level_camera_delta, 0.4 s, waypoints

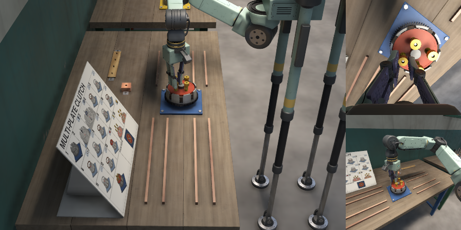R 3 939 1453, 0 100 0, 85 0 52, 17. Base. Camera 1052, -1 60 80, 100 1 0

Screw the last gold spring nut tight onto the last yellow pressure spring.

R499500501500504500515 B501500500
